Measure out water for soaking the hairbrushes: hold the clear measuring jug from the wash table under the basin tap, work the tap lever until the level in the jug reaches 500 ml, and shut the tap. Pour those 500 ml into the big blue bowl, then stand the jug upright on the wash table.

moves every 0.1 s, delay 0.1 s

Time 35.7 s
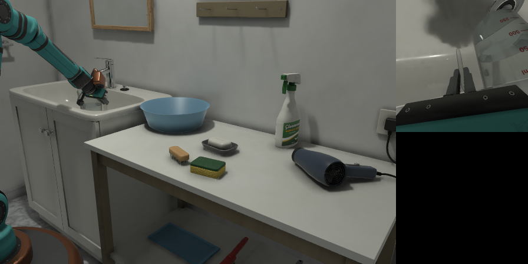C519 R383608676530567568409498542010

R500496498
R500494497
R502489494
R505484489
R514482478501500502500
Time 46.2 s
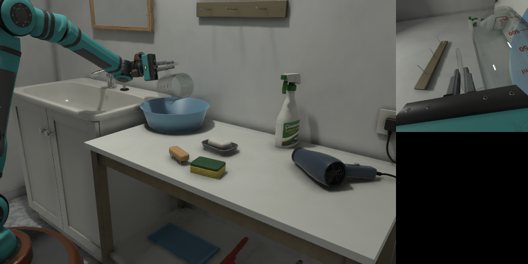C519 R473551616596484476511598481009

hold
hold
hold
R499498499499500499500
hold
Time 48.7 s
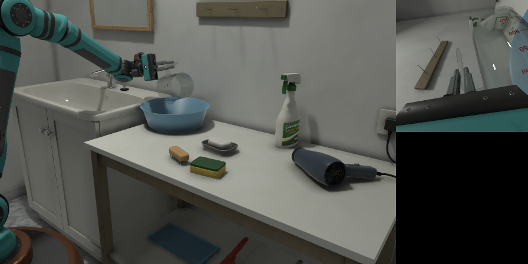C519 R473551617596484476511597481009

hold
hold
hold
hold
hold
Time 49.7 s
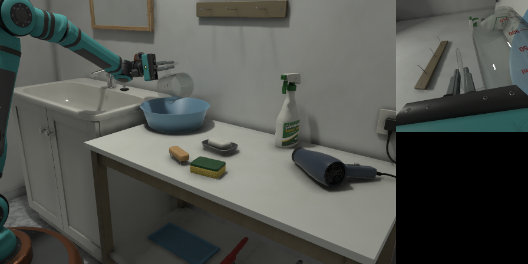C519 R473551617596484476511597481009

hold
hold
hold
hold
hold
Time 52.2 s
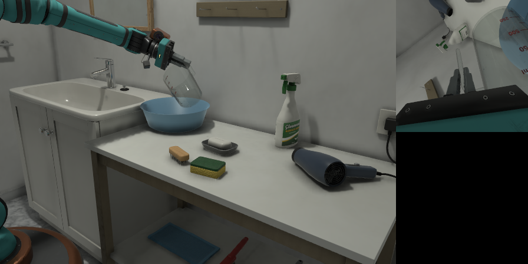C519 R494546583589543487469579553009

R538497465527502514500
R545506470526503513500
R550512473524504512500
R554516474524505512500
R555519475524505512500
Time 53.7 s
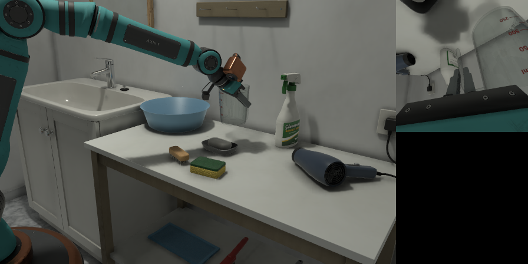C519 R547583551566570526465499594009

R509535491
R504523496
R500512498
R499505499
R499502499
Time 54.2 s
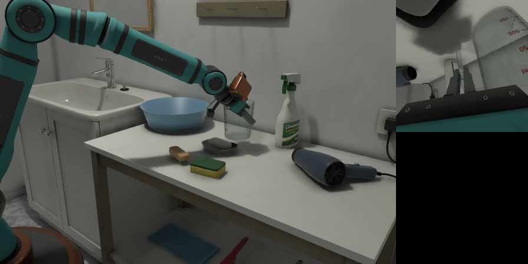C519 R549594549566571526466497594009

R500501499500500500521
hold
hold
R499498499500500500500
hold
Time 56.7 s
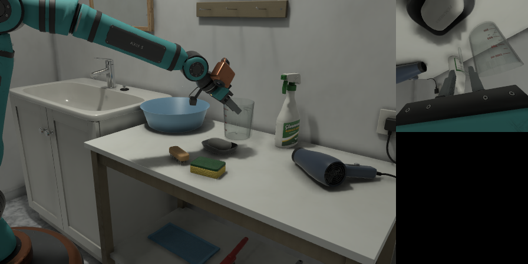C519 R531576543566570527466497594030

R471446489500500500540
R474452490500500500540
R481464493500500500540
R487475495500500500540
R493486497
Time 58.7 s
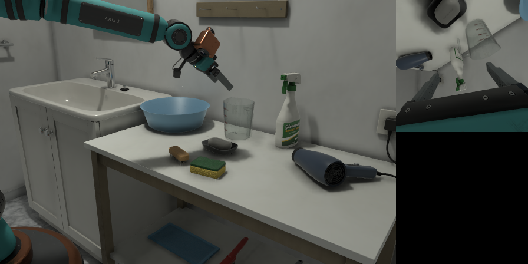C519 R521557539566570527466497594110

hold
hold
hold
hold
hold
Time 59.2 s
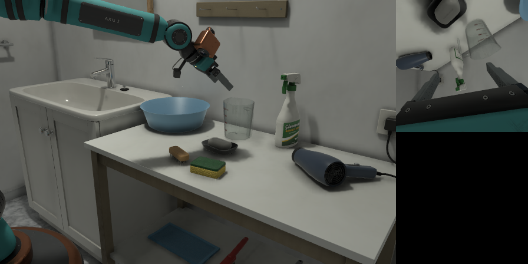C519 R521557539566570527466497594110

hold
hold
hold
hold
hold
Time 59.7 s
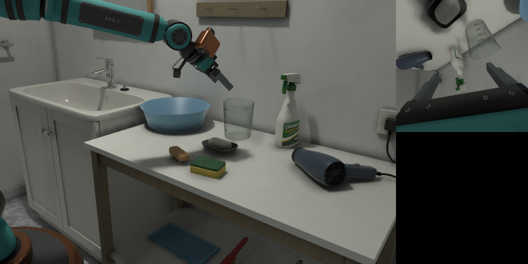C519 R521557539566570527466497594110

hold
hold
hold
hold
hold
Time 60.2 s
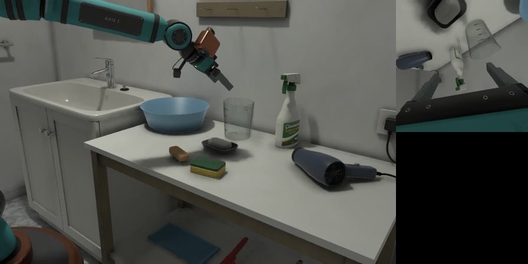C519 R521557539566570527466497594110

hold
hold
hold
hold
hold
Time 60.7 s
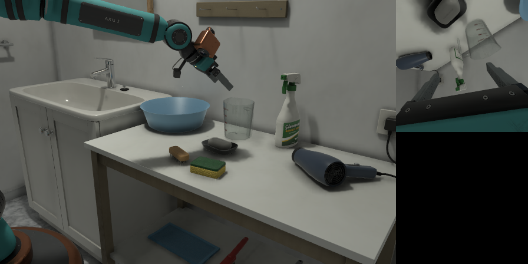C519 R521557539566570527466497594110

hold
hold
hold
hold
hold
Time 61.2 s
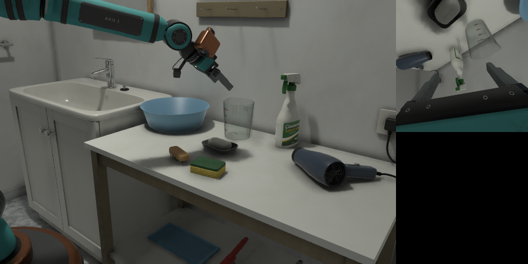C519 R521557539566570527466497594110

hold
hold
hold
hold
hold
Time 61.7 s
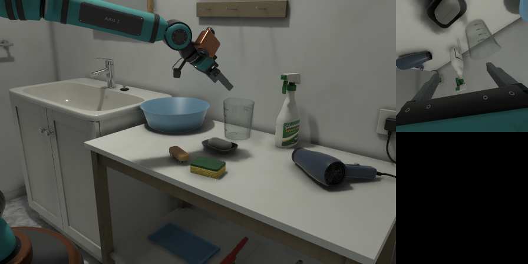C519 R521557539566570527466497594110

hold
hold
hold
hold
hold
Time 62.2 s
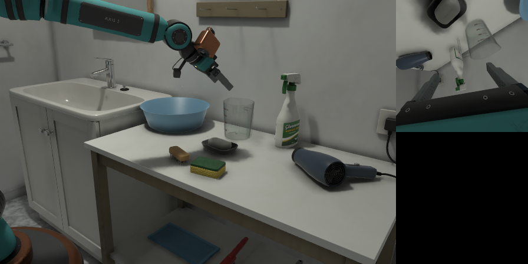C519 R521557539566570527466497594110

hold
hold
hold
hold
hold
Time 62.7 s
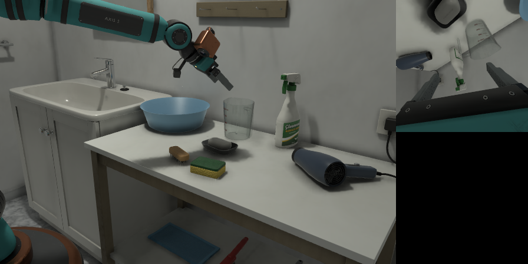C519 R521557539566570527466497594110

hold
hold
hold
hold
hold
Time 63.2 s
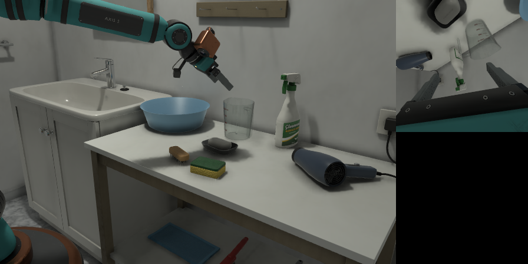C519 R521557539566570527466497594110

hold
hold
hold
hold
hold
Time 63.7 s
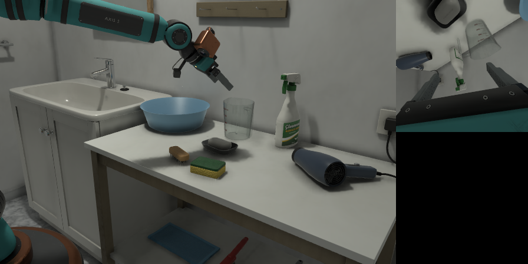C519 R521557539566570527466497594110

hold
hold
hold
hold
hold
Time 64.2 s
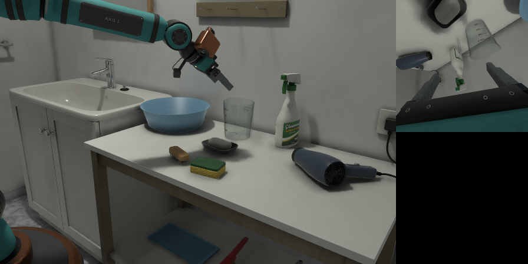C519 R521557539566570527466497594110

hold
hold
hold
hold
hold
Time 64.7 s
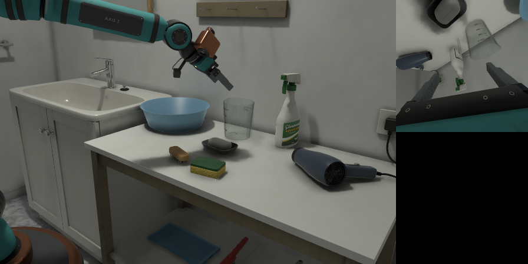C519 R521557539566570527466497594110

hold
hold
hold
hold
hold
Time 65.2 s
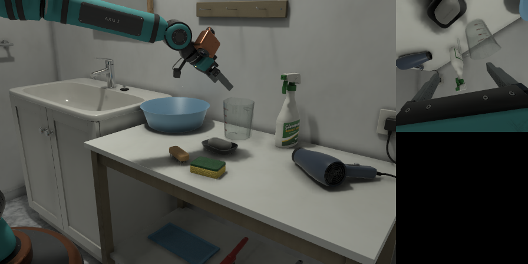C519 R521557539566570527466497594110

hold
hold
hold
hold
hold
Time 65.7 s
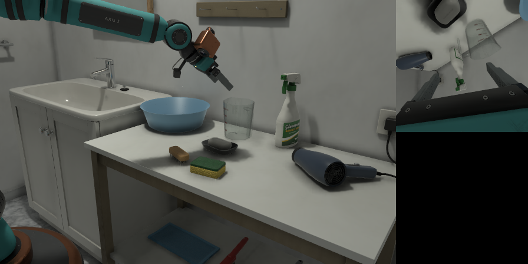C519 R521557539566570527466497594110

hold
hold
hold
hold
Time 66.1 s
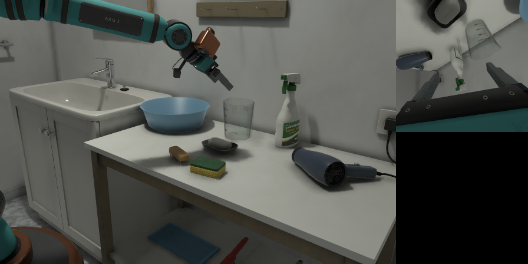C519 R521557539566570527466497594110

hold
hold
hold
hold
hold
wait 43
done
